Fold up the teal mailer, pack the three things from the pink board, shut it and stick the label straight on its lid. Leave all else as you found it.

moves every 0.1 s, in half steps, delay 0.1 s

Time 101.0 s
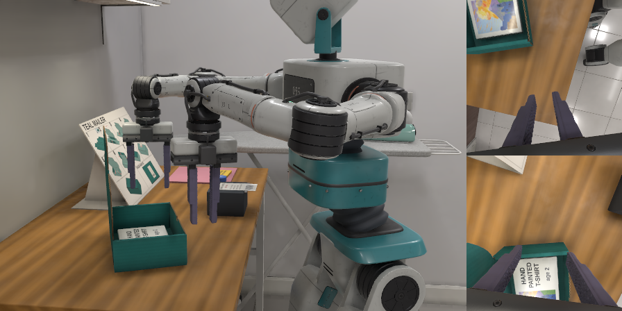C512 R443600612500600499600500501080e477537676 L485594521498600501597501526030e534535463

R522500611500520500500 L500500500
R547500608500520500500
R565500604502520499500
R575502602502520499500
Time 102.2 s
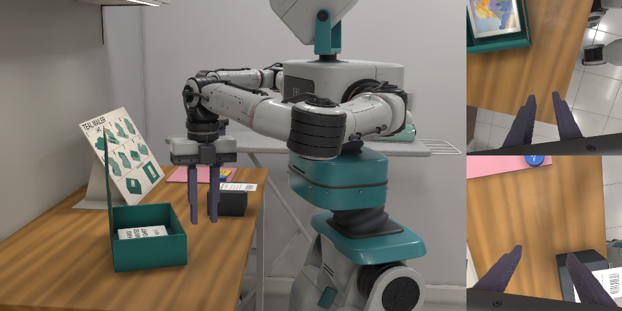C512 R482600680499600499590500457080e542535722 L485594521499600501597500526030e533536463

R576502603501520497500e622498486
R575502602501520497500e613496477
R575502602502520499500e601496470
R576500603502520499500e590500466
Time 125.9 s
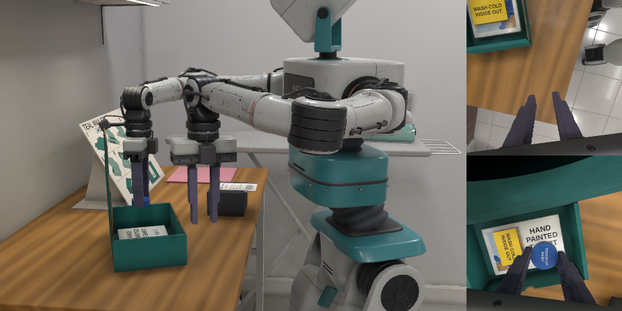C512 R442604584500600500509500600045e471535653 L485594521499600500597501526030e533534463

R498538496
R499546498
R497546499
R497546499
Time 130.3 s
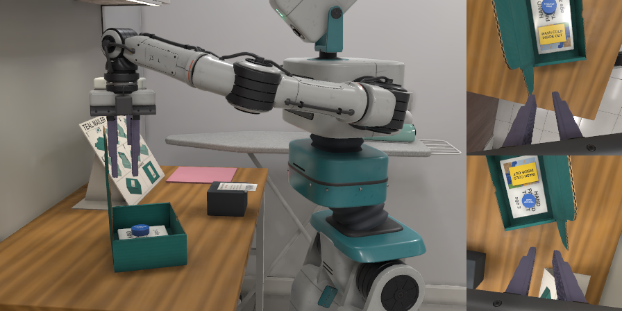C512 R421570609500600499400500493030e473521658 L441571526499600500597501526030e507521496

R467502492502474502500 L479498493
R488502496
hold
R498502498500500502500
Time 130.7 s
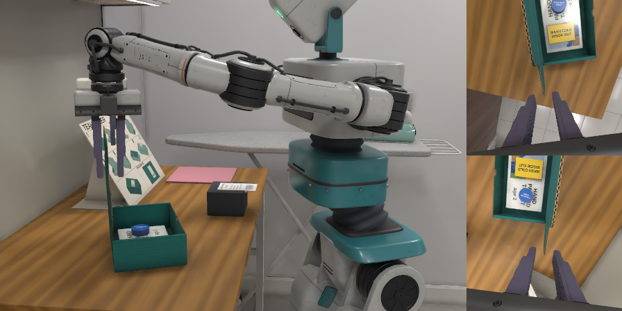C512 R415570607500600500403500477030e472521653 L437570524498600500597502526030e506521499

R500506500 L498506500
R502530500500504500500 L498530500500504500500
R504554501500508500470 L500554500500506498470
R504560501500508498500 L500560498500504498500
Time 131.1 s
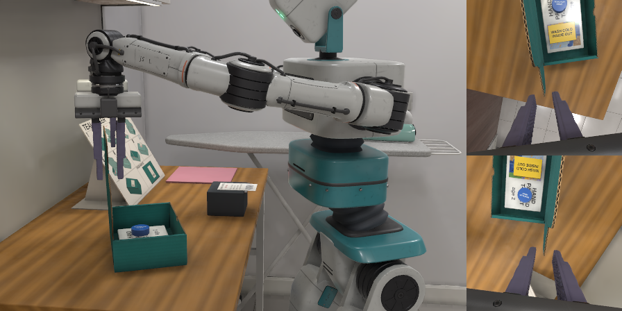C512 R415573607499600500402499478030e472522654 L437573524498600500597502525030e506522498

R502548498 L500548500
R502526498 L500526500
R502512500500502500500 L502512502500498500500
R504512501500516500500 L506512503500482498500
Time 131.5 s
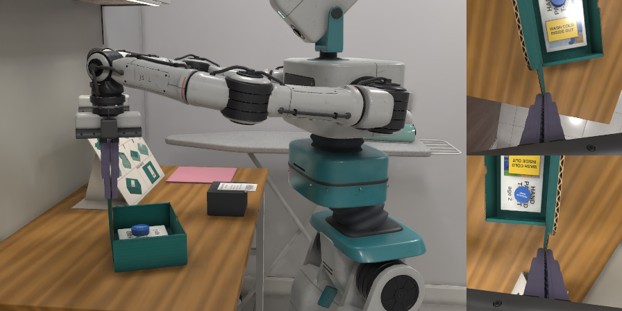C512 R416582607499600500402499481002e472527656 L437582524498600500597502523002e506527497

R514514500500536500500e504500519 L515512506502462498500e509498481
R527514497498558502500 L526512514502440502500e514502468
R537514495498576502500 L534514521501420504500e517508464
R544516490496586503500 L534516531503408506500e516508468
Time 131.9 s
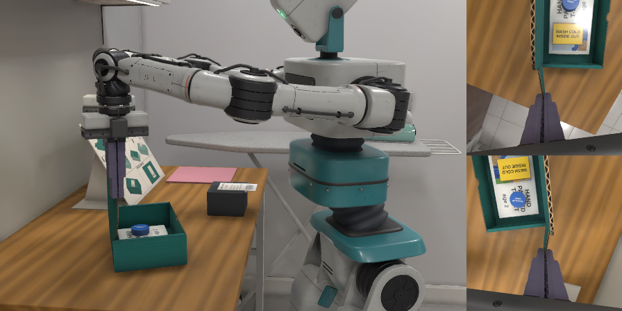C512 R419582608497600499400497506002e473526661 L440582526497600499588503548002e508526493

R547518484493590505500 L533516537505402509500
R549518478489590507500 L529518542507402511500
R548520474487588506500 L524520544508402513500
R542524471485582510500 L522522543510408517500
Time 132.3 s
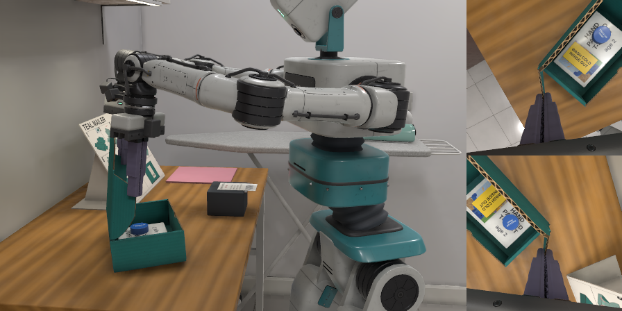C512 R428583605489599497426494567002e475528669 L448583533489599498537506593002e511528486

R538526473482574514500 L519524539509418523500e503508494
R535532480479556521500 L518528531506438529500e508508487
R532538490480538526500 L521532521504456533500e508512487
R530542500482520532500 L524536513499476536500e510516483
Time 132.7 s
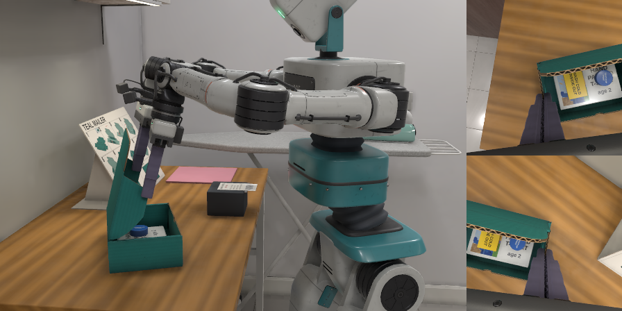C512 R437587600472596493471498596002e477530676 L453587542472596493480501598002e513530484

R527546508485506536500 L526538505493490539500e508516489
R523548509489502537500e521532537 L524540503489496539500e500524498
R521546509490502533500 L522538503489498535500
R515538506490502527500 L516532502492498529500
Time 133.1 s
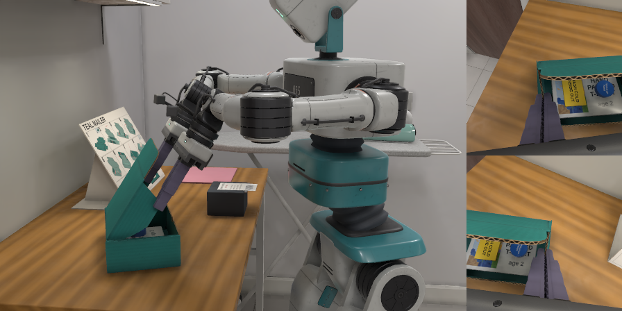C512 R443594600444582485478502597002e482537685 L458595545445582486471497596002e514534482

R511532506493502519500 L512526502495498524500
R507520505497502508500 L506514501498498512500
R503510504
hold
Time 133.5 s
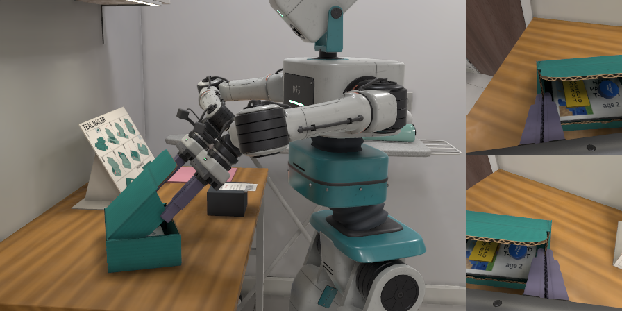C512 R445600600431569481478504597002e484543687 L461601545431570482471496596002e513540484

hold
L500500498500498500514
hold
hold
hold
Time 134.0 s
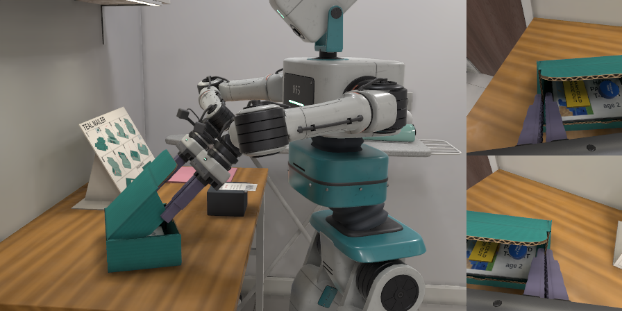C512 R445600600431570481478504597002e484543687 L461600545431570481470497595015e513539484

hold
hold
L500500502500502498500
L504488501499504490500
L510474497501504480500
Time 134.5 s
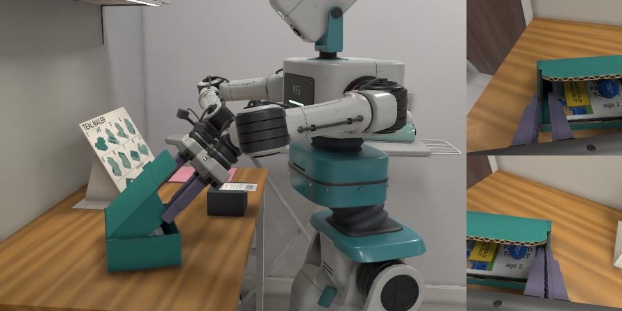C512 R445600600431570481478504597002e484543687 L461600545433572482471497596016e513538483

Re500502500 L522456501507504465500e510454485
L532446500512502455500
L532446474508502469500
L524456441502504488500
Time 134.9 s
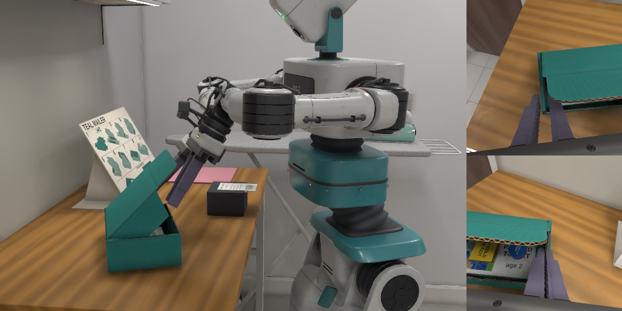C512 R445600601431570481478504597002e484544687 L466590544452587488473499596016e515531480

L509456433497522492500
L495448445492542487500
L476438465488554482500
R501506504501500496500 L464432483489562480540
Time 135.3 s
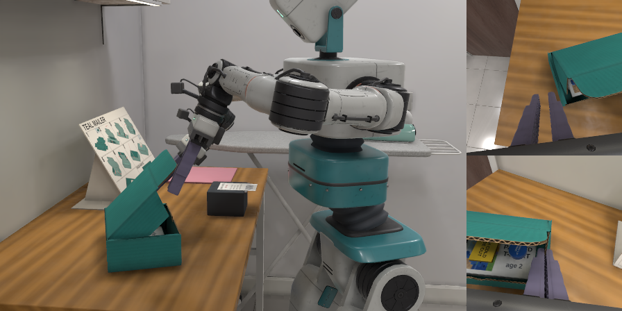C512 R445600600431570482478504597002e484544687 L467579531458591494494504600016e527526469

L455438504489566480540
L454452524486566482540e462470541
L455472547486566482540e445474561
L457486565486566482540
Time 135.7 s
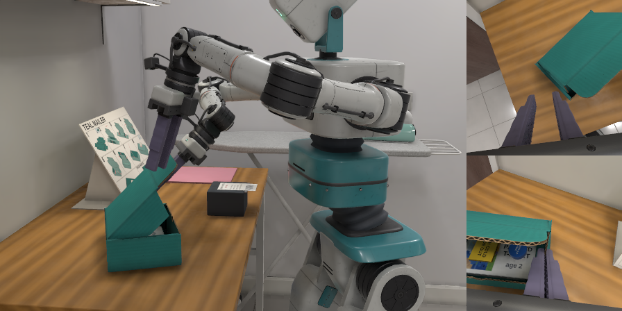C512 R445600601431570481477504597002e484543688 L458567534472596504542509590041e524520472

L458498575486566482540
R502506502501502496514 L459504579486566482539
L469512583488564482500
L481520580488562482500
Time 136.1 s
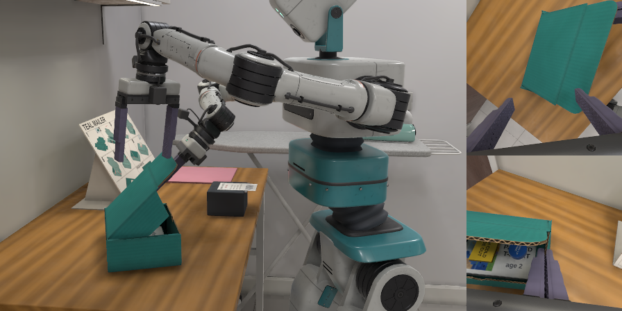C512 R445600600431570482478504597002e484543687 L449567550489599504582507558110e510518493

L491522565490552487500
R500498502500500498500 L496520548493536493500
R504486503505496491500 L497514526498518500500
R509474505511494481500 L495508507500504502500
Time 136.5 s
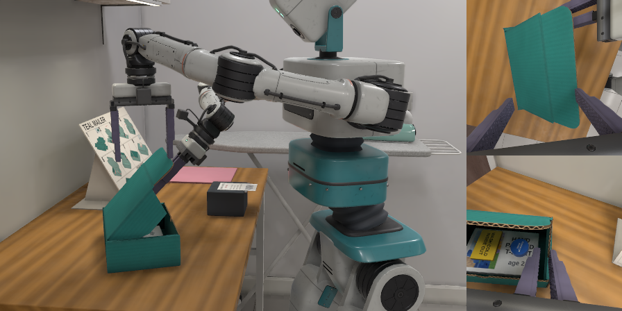C512 R446600601432572482478503598016e484543687 L448570563501600500597499526110e502519513

R519456507512496467500
R526448516512500457484e495440495 Le501502496
R511458540506500467500
R484480562500498484500 L498506498
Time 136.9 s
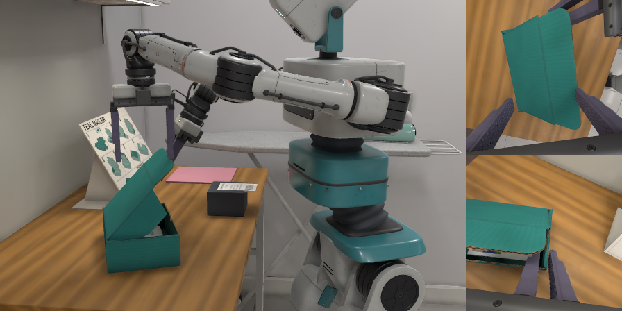C512 R450590604452587487476501597014e483534687 L448571564501600500597499525110e502519515

R453500548492496487500 L510518501e503502480
R432510513486496484500 L524534505e504510470
R418516483484496482500 L535554507e503522464
R411518470484494482500 L543570510
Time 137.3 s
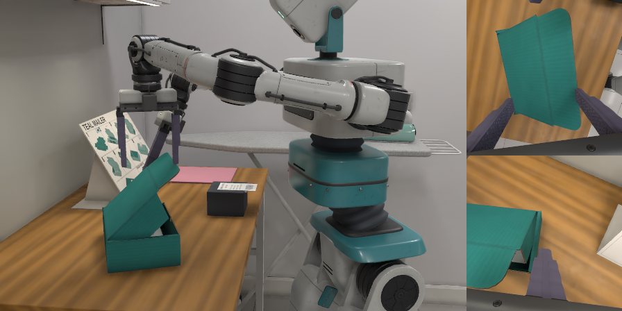C512 R439591611463591480474511596000e490533696 L452575565500600500597500525110e502520512

R410518466484494482500 L543586510
R415518460484494484500 L541596510
R430522450484494484500 L531598506
R451524445484496484500 L524592503
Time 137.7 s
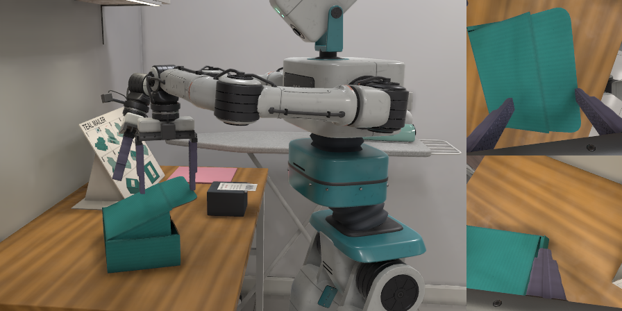C512 R420594603477592467473526593000e483536686 L462593568500600500597500525110e503529505

R475516462491498491500 L514556500e501524492
L504520499e501504496
Le502496500
hold
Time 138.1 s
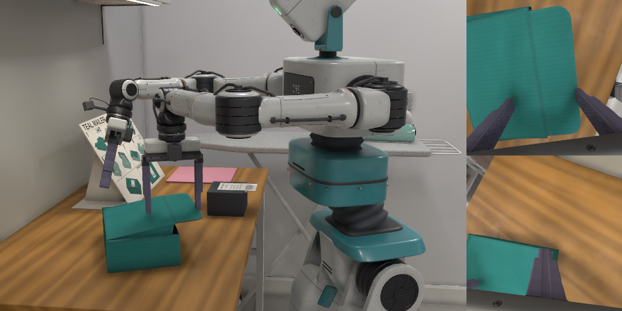C512 R415597597484591462473533590000e478539677 L464603568499600500597501526109e503535504

R500502500500500500500
hold
R497502494498500498500 L498504500
R485514460493498493500 L488524496
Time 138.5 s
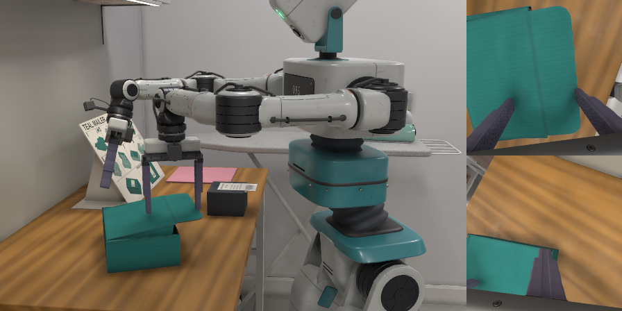C512 R415597597484591462473533590000e478539677 L464603568500600500597500526110e503534504

R476528424488494486500e472518422 L478544495499500504500
R482538407484494482500e472522407 L482542496496500518500
R497536405482494481500 L490526497492500533500
R510538411482494481500 L494516497489500537500
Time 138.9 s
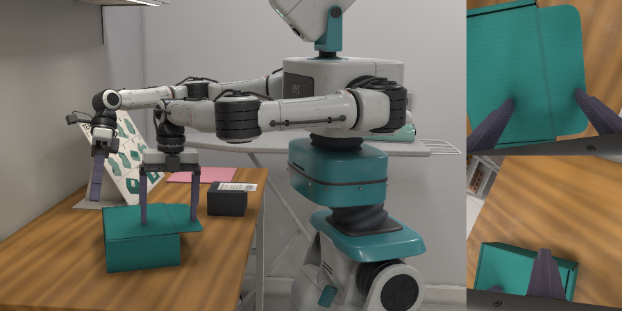C512 R412604578498587451474547585000e472545658 L461611567488599497596513526110e503537503

R514538413484496482500 L490516497491500535500
R519548420484496482500 L480520495492500531500
R526552427484496484500 L475518493492500527500
R526544443488496486500 L471516492493500523500
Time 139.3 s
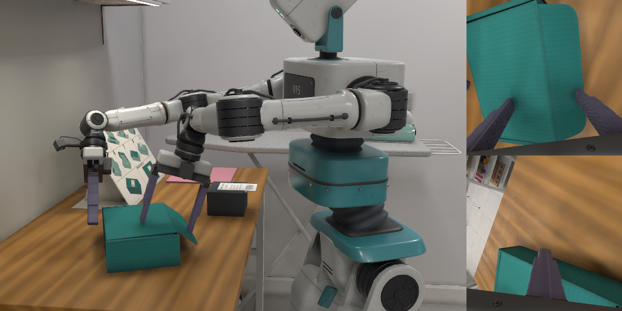C512 R416612562510581442478558578000e472550643 L459613567468594492591533524110e504536502

R517532460491498491500 L471512492495500520500
R507518479495498495500 L495506495497500508500
L522496501501500496500
R507512493 L536486505503498490500
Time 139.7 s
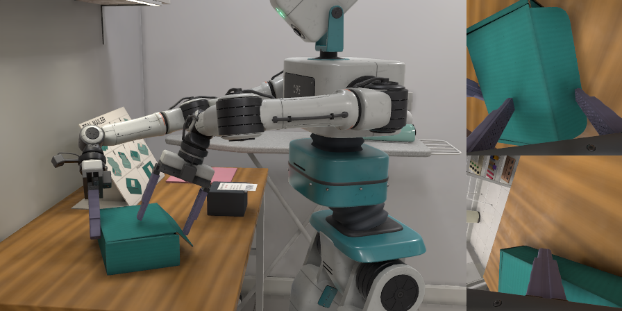C512 R419617556516576437480565574000e474554632 L458613567462592490589539523110e503536503

L541478509503498490511
L537488511e502488498
L529504508500500500500
L510520501497500504500
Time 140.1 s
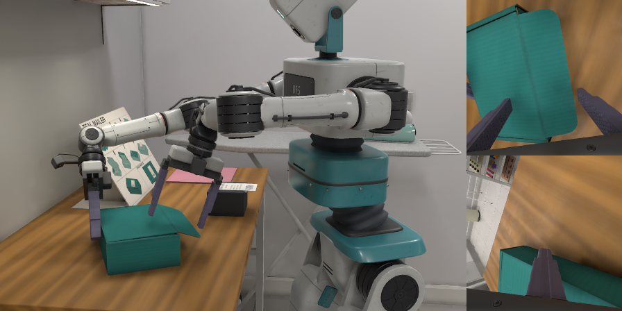C512 R419617555516577438480564574000e474554631 L466610569467594492591534524120e504535502

L490528497
L488520496500500502500
hold
hold
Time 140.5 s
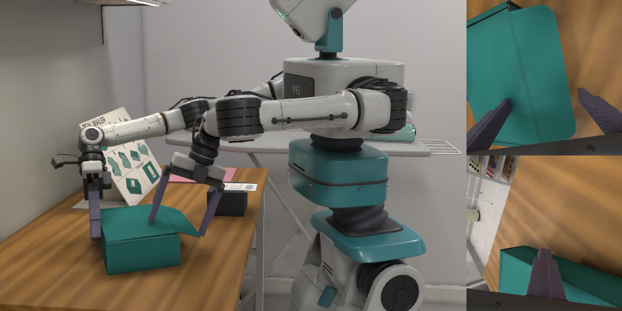C512 R419617555516577438480564574000e474554632 L465615569465593491590536524120e503537503

hold
R503508492500494500500 L476494499500492498500
R504508488500490500500e517480420 L458484498503486496500
R503510490e515484435 L460472495502490498500
R505510495 L467462492
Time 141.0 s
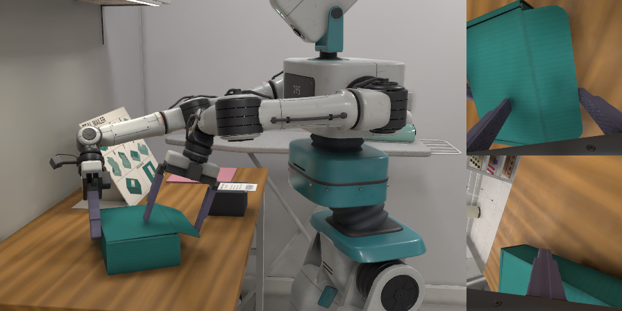C512 R419617555519577438477564573000e475552623 L461613568467594489589534529121e503537504

L457462488500500500500
L446468483500500498500
L444478482503498496500
Re503504494 L450488483503498492500
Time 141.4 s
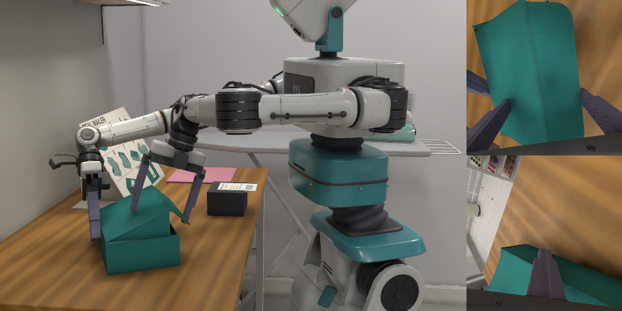C512 R419617554519577439477564573000e476551621 L452605566471595490590531530121e503533505

L448498483503500492500
Re503502490 L452504483503500494500
L492498497503500496500
L537486513
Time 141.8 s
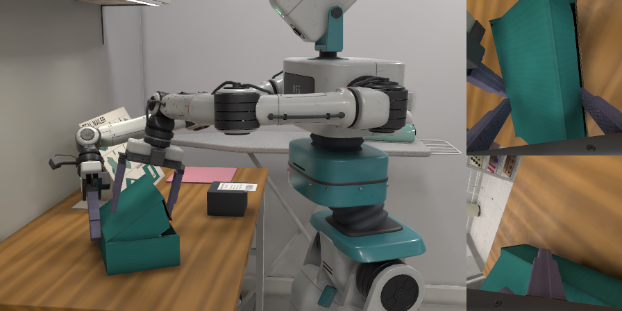C512 R419617554519577438477564573000e476551621 L443605563477597491592525531121e502534507

L556472520e508480485
Re500506500 L558462520e506470487
Re504500488 L552454517
L543448512
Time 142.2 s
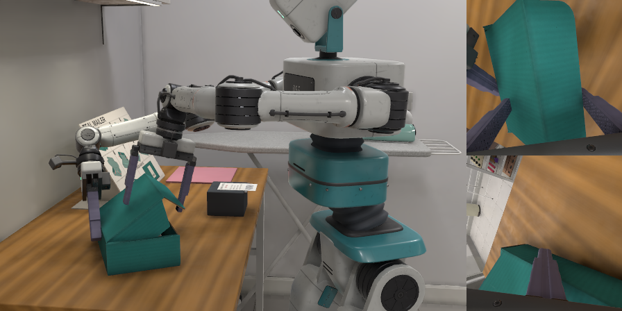C512 R420617554519577439477564573000e476552622 L453599566477597492592525531120e503530504

L518440504
L494438497
L469452490
L455476486
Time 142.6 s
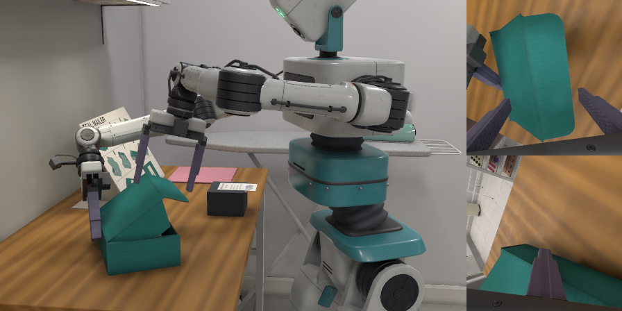C512 R420617554519577439477564573000e476551620 L458586568476597492592525532120e504524504

L469490490
L489498494
hold
hold
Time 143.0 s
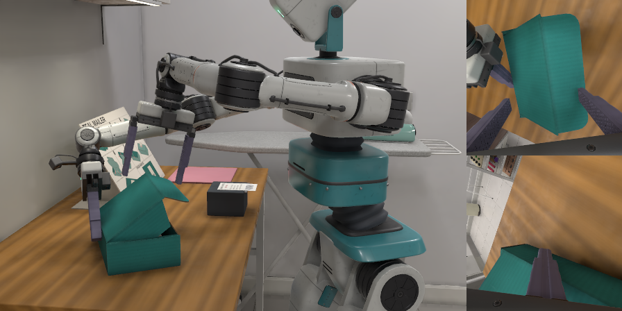C512 R420617554519577439477564573000e476551620 L452583566477597492592524531120e504522505

hold
hold
L498522498
L495544495500498500500
L485548494
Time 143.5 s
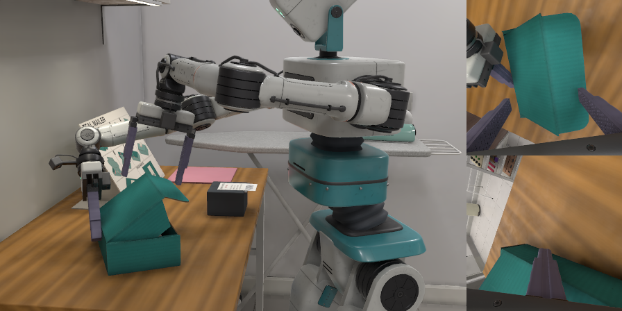C512 R420617554519577439477564573000e476551620 L452585565477597492592524532120e503523505

L477540493
L469536490
L465534487
L467528488
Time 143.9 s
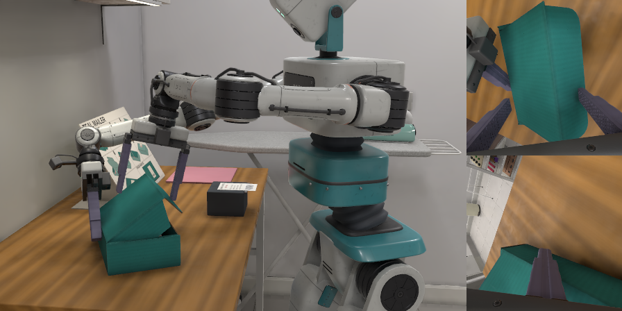C512 R420617554519577439477564573000e476551620 L447594564478597492592524532121e503529506

L473524490
L485524494
L498530498
L508538501
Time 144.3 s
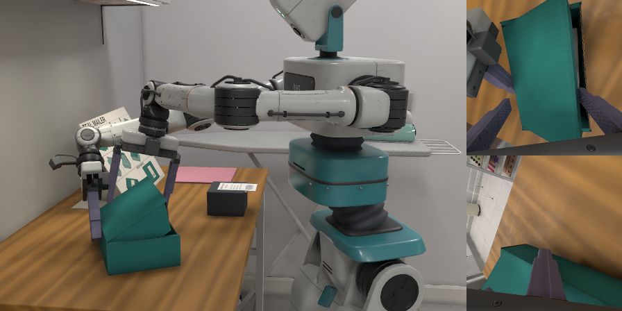C512 R420617554519577439477564573000e476551620 L443599562478597492592523532121e502532507

L512538504499500504500
L512520504499500506500
R498504502 L515502506497500510500e503490492
R490488515 L531488510494500515500e503478490
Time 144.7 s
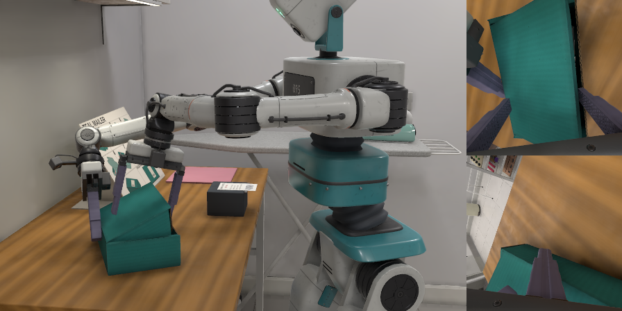C512 R420617554519577439477564573000e476551620 L445606563476597492591525532121e502535506

R482466532 L548480517494500517500
R473440551 L566480523
R474432555500500502530 L571484526500500498500
R482452546503496508500 L552494519501500494500
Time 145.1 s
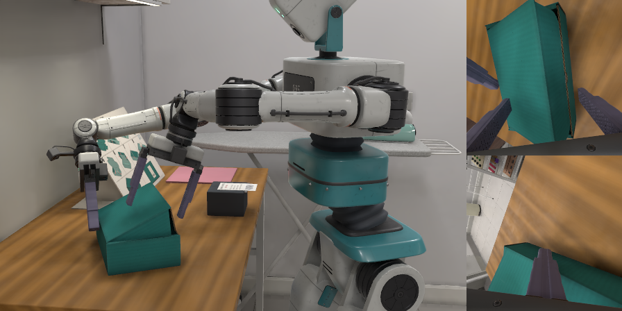C512 R417610560519577439477564573000e474548625 L455602566467594489588535531120e503531504

R496478532504492515500 L531504512501500494500
R503490525506488519500 L523510509501500494500
R503490525505488521500 L521508507501500494500
R503490525505488521500 L521508507503500496500
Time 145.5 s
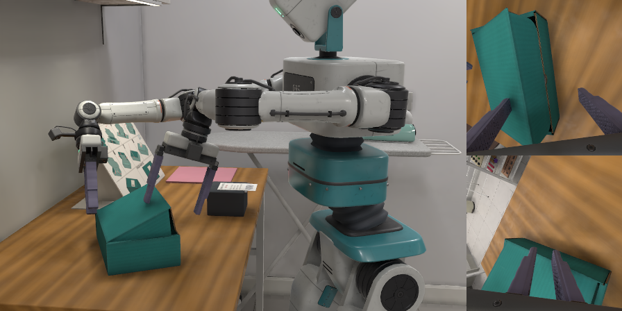C512 R415602569514581443465558573030e472549644 L464602570470595489589532531121e503532504

R501486538508484531500 L521524507503500494500
R503478553512476544500 L517538506503500490500
R506474561513472550500 L512546504504500488500
R506472561515470550500 L508546503503500490500e500520502
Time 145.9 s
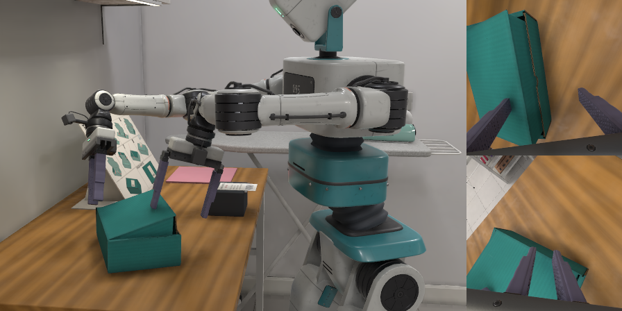C512 R415600577501586449445543571030e473550657 L467606571473596491591528532121e503534504

R506474561515470550500 L504540501503500492500
R506474559515470550500 L502532500503500494500
R513478556515472550500 L500524500
R522480549513472552500
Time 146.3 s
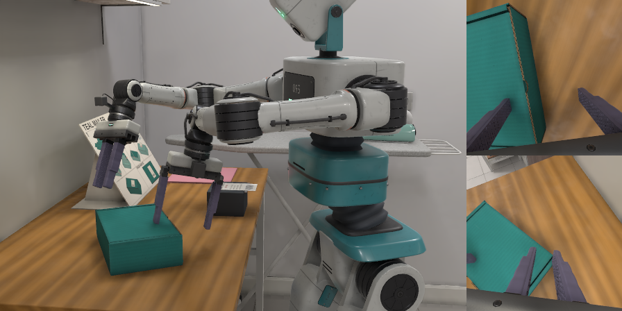C512 R416593592473586457418503557030e481547681 L468615571478597493592523532121e503539504

R530486544513470550500 L502496500501500496500
R539490538515470550500 L502474498501500494460
R551492527515472550500 L500438488501500494460
R562494520515472550500 L500412472503500494460
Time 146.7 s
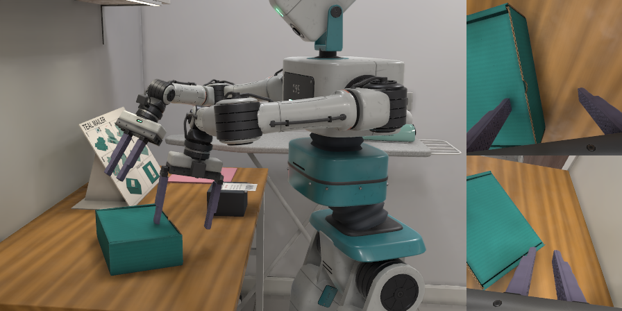C512 R422590601453578458414469540030e490547694 L469613571479598493592522532120e503538504

R563496510515470552500 L496424441503500490460
R559498500515470552500 L488454412504500484460
R552498485515472550500 L482474395507500481460
R548498472515472550500 L483480389507500481460e540494431
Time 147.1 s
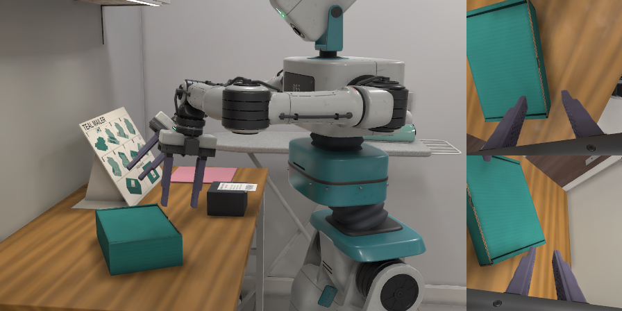C512 R437589603433557453430430514030e505549707 L467597556488599496594512533041e509531489

R543496461515472552500 L486486405504500484475e533492448
R541496451513470552500 L489490430504500488500
R540496445513472552500 L493494463
R540496445513474550500 L498498488
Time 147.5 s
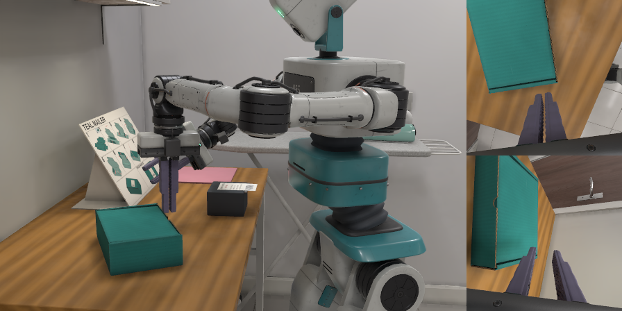C512 R445589595426538444457410495030e506554707 L464594539499600500594501533005e514531482

R532496454510482534500e490532481
R523498467e485520480
R513498480e488514486
R505500493e495504495
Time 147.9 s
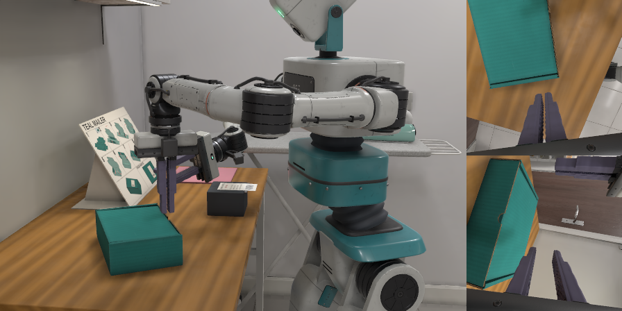C512 R453588585426524437482403484030e504562702 L464594537499600500594501533005e515531481

L500500500
hold
hold
B500500496
B500500489
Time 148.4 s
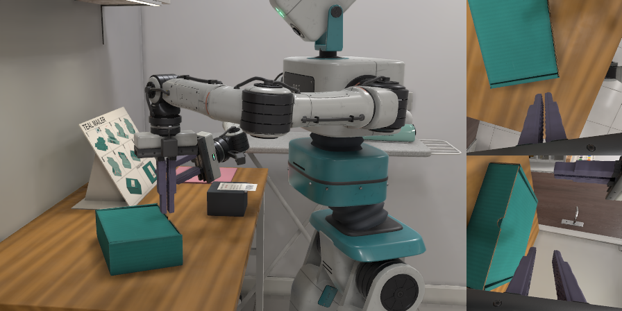C512 R453588584426524437481403484030e504562702 L464594537499600500594501533005e515531481

B500500479
R500500502 B500500469
L500500502 B500500460
R500500502 B500500453
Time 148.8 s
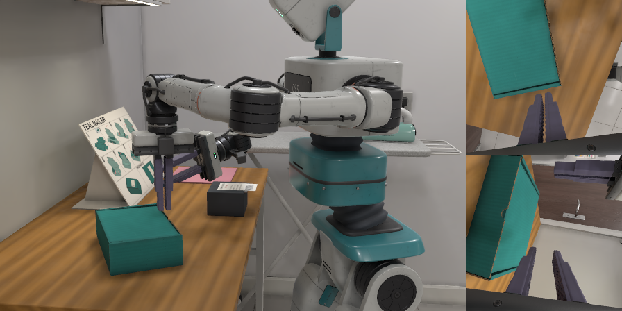C512 R453588594422524443480403486030e515562708 L460594546499600500597501526005e505531487

B500500445
B500500438
L498500502 B500500432
B500500428
